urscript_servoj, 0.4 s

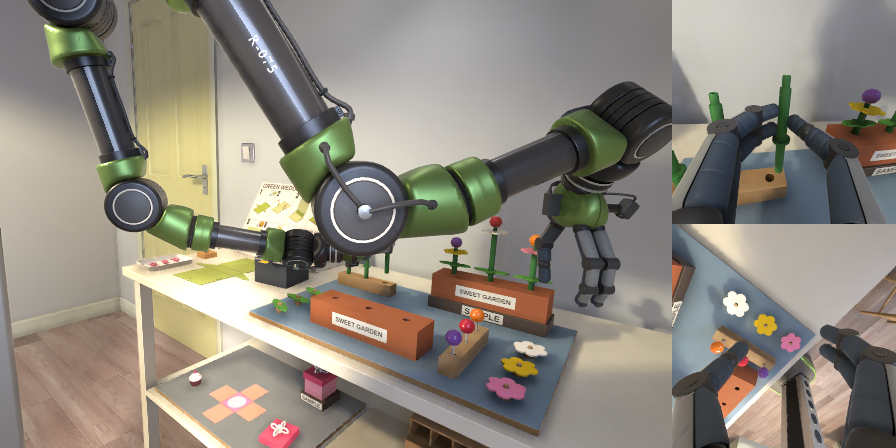R joints 38 26 88 -138 108 -73, 544 -489 946, 0 0 -100, -62 -78 0, 79, tips 0 -49 146, 12 47 147, -12 47 147. L joints -27 7 71 125 -20 -36, 671 -49 914, 100 -5 0, -5 -100 0, 8, tips 0 11 146, 12 -13 147, -12 -13 147. Torso joints 644. Camera -75 -640 1114, 68 71 -16, 72 -69 3
servoj([0.6546, 0.4563, 1.5364, -2.4056, 1.8777, -1.2816]) # right
rq_move(95) # right
set_thumb([0.000, -0.049, 0.146]) # right
set_index([0.012, 0.047, 0.147]) # right
set_middle([-0.012, 0.047, 0.147]) # right
servoj([-0.4676, 0.1306, 1.2405, 2.1755, -0.3463, -0.6352]) # left
rq_move(239) # left
set_thumb([0.000, 0.011, 0.146]) # left
set_index([0.012, -0.013, 0.147]) # left
set_middle([-0.012, -0.013, 0.147]) # left
set_torso([0.644])

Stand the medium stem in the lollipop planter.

rq_move(94) # right
set_index([0.012, 0.048, 0.147]) # right
set_middle([-0.012, 0.048, 0.147]) # right
servoj([-0.6104, 0.0506, 1.3882, 1.9574, -0.3504, -0.4120]) # left
rq_move(255) # left
set_thumb([0.000, 0.006, 0.144]) # left
set_index([0.012, -0.009, 0.146]) # left
set_middle([-0.012, -0.009, 0.146]) # left
